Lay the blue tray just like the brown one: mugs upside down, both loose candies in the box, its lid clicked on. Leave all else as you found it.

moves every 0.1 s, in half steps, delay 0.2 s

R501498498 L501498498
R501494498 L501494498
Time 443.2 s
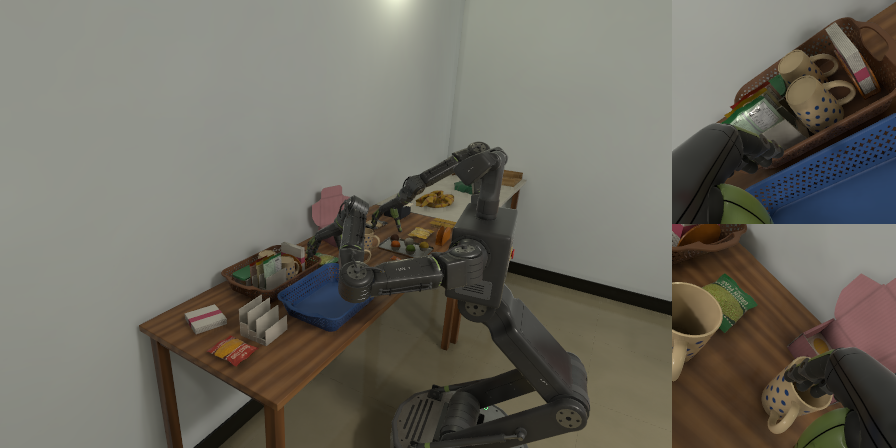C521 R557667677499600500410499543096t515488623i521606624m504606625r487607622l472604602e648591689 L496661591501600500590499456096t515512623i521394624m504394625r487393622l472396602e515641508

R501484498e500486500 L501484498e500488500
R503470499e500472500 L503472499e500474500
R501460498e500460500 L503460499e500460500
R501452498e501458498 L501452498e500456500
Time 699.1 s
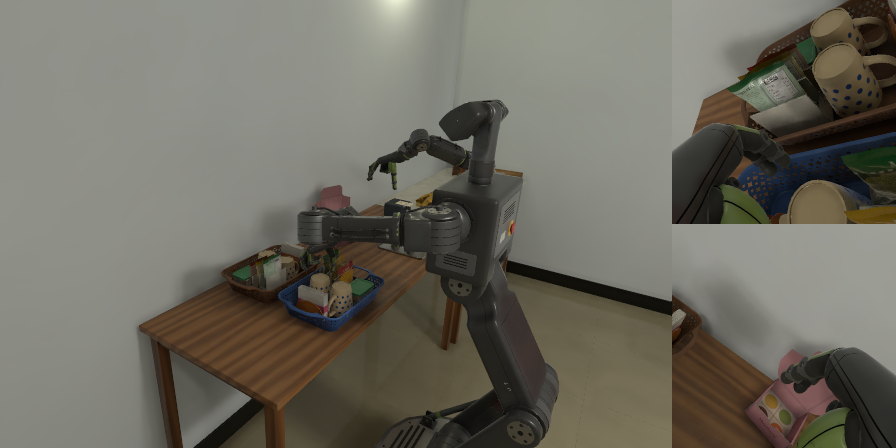C521 R547611657486598510419482556096t515491624i524602625m506602625r490540566l479539559e642596659 L488670589501600498598499482076t515499625i524408625m507407625r490460566l478461560e487604514

L466448419502496510500
L463458411501496509500e490474414
L462466409501496507500e497476412
L462472409501496507500e502482406
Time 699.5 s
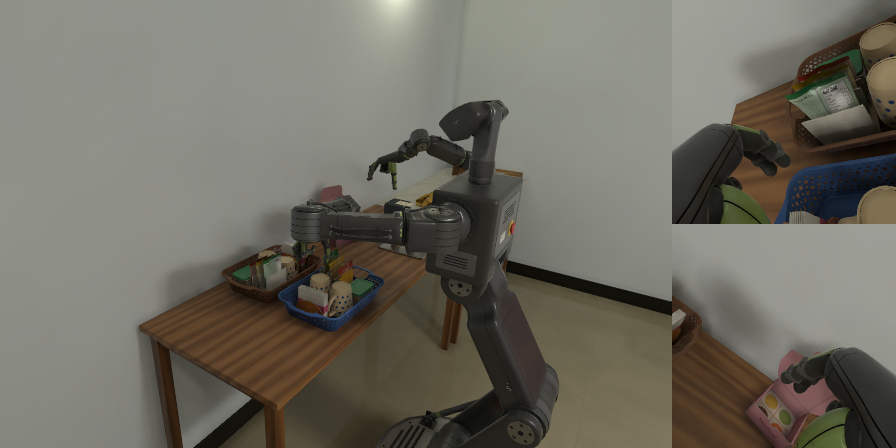C521 R547611657486598510419482556096t515491624i524602625m506602625r490540566l479539559e642597659 L481656573494600499599506485076t515499625i524408625m507407625r490460566l478461560e484595497

L462476409501496507500e508492402
L460480408501496507500e515494400
L460484408503494508500e522496399
L463486411502494510500
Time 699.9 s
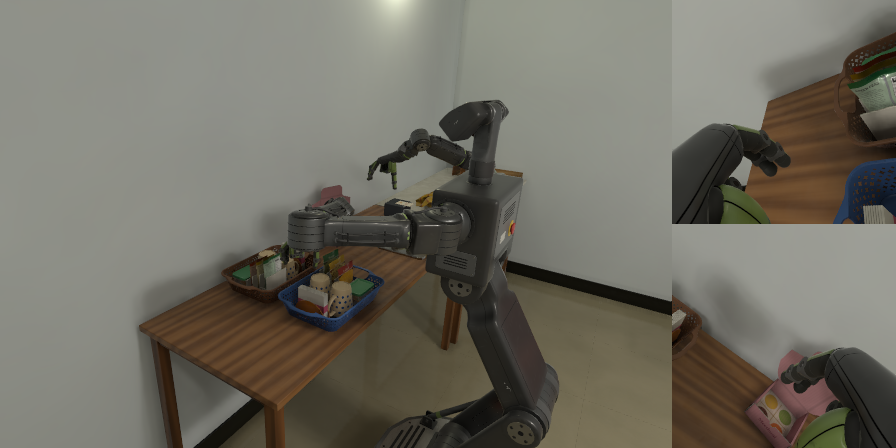C521 R547611657486598510419482556096t515491624i524602625m506602625r490540566l479539559e642597659 L473651556490599500599510488076t515499625i524408625m507407625r490460566l478461560e485593481

L473490430501496509500
L481492451500496506500
L491496475
hold
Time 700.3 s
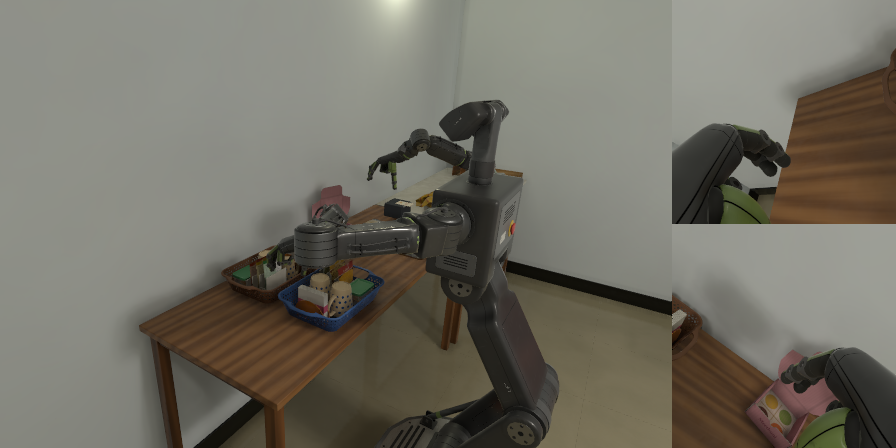C521 R547611656486598510419482556096t515491624i524602625m506602625r490540566l479539559e642597659 L465649538483599501598517492076t515499625i524408625m507407625r490460566l478461560e491593459

hold
hold
hold
hold
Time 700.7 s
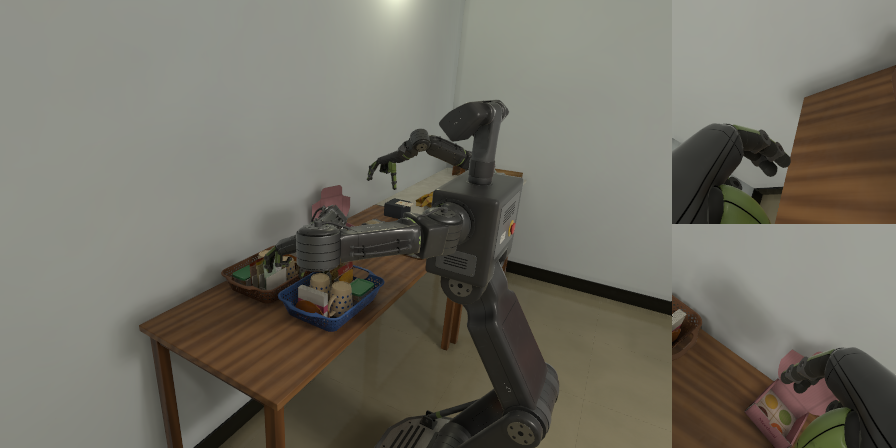C521 R547611657486598510419482556096t515491624i524602625m506602625r490540566l479539559e642597659 L465649537483599501598517492076t515499625i524408625m507407625r490460566l478461560e491593458

hold
hold
hold
hold
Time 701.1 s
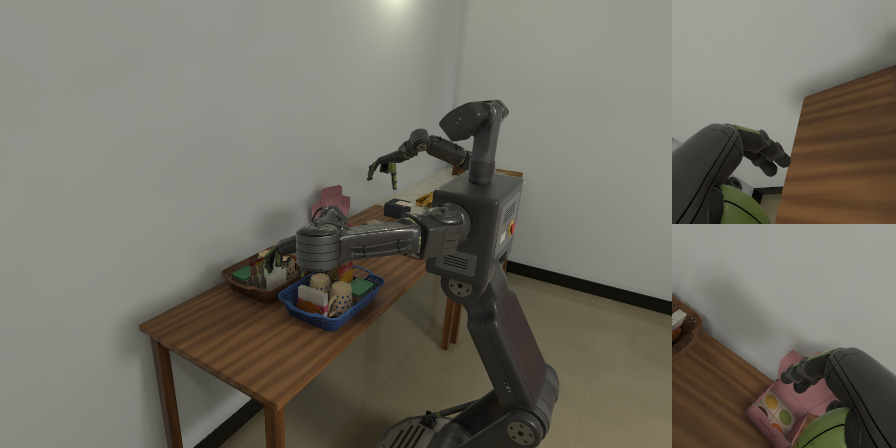C521 R547611657486598510419482556096t515491624i524602625m506602625r490540566l479539559e642597659 L465649537483599501598517492076t515499625i524408625m507407625r490460566l478461560e491593458

hold
hold
hold
hold
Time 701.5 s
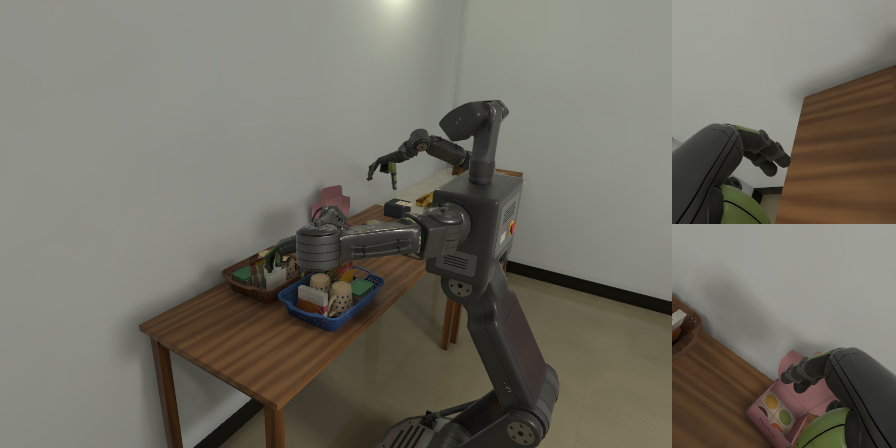C521 R547611657486598510419482556096t515491624i524602625m506602625r490540566l479539559e642597659 L465649537483599501598517492076t515499625i524408625m507407625r490460566l478461560e491593458

done
